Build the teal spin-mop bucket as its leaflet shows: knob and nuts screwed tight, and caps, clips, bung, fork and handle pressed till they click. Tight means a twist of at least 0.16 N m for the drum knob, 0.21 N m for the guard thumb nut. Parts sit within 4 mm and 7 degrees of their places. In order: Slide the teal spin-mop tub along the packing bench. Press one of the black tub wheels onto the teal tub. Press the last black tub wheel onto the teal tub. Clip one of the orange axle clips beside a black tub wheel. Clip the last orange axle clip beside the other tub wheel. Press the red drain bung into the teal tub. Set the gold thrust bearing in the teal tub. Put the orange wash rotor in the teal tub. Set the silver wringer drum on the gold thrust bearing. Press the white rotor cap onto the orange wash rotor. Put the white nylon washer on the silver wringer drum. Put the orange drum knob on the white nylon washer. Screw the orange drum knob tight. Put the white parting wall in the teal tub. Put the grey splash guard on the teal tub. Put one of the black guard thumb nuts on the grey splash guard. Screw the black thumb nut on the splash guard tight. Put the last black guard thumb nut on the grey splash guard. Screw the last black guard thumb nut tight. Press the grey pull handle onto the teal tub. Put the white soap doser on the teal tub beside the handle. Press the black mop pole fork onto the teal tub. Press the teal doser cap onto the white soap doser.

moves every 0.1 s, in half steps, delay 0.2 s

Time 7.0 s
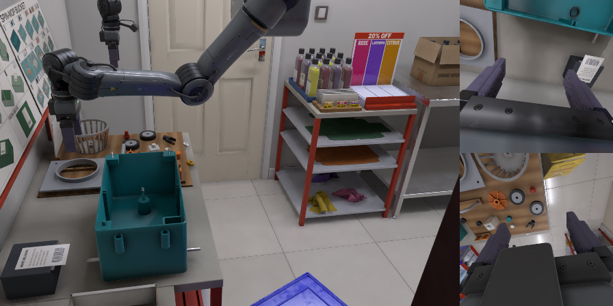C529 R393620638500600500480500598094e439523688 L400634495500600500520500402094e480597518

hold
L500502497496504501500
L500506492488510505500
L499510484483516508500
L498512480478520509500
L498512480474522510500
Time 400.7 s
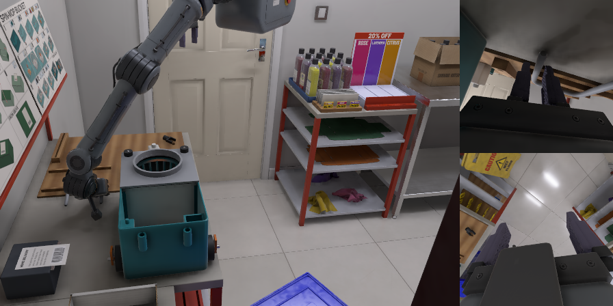C529 R455624742500600500548500588094e522526749 L402697527499565576402515486022e445586508

L490444501490482504500e532416431
L484444512484474506500e523406439
L481440517483470508500
L480440520484470509500
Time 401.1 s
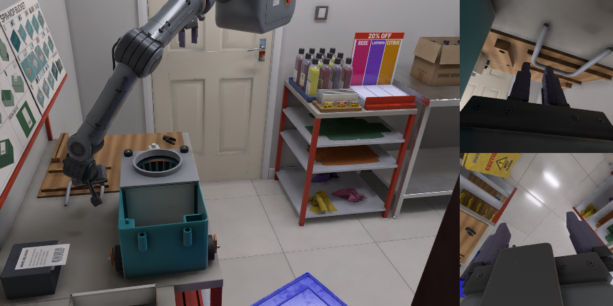C529 R455624741500600500548500588094e522526749 L401684525490570570404511475022e450570492

L485446519484472509500
L488452516484474506500
L486458515484474506500
L485466513484472506500
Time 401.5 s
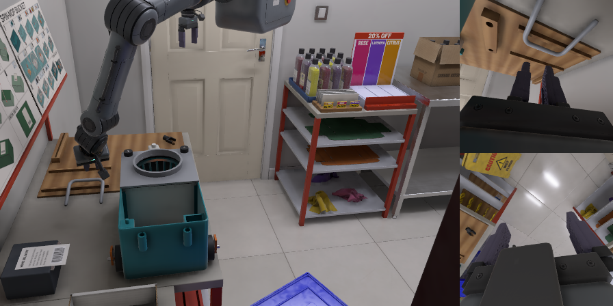C529 R455624741500600500548500588094e522526749 L397672529471578556412500453022e448548486

L487478512483472505500
L487488512481472503500
L487494512480470502500
L487498512480470502500
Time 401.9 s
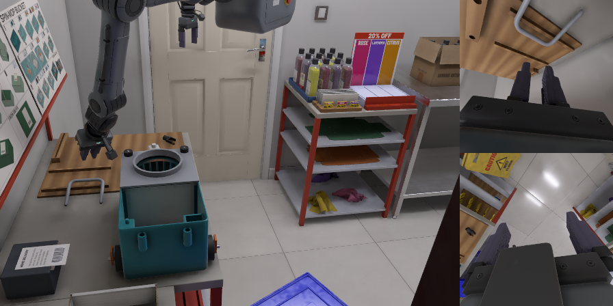C529 R455624741500600500548500588094e522526749 L394665532457582537424490436022e442536488

L487502512482472500500
L491506511483474499500
L491506511484476501500
L491506508484478501500
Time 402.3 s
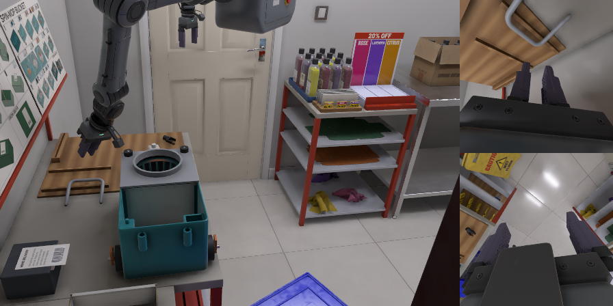C529 R455624741500600500548500588094e522526749 L391665534451586515440479423022e443539488

L492506509485476498500
L492508509483476496500
L491512511483474496500
L491514511482472495500
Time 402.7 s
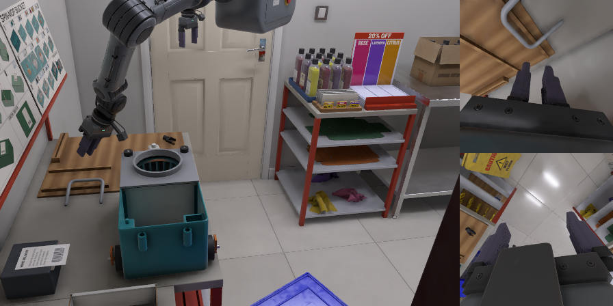C529 R455624741500600500548500588094e522526749 L389666536450587495455469416022e447550487

L492520512481470493500
L494524514482470492500
L494526514482470492500
L494528514481468490500
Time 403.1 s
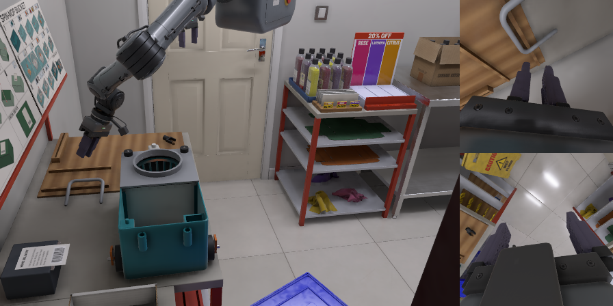C529 R455624741500600500548500588094e522526749 L387670539457586473472459413022e451571493

L495528515481468490500
L496528517481470490500
L496528514481470490500
L496528514482468489500
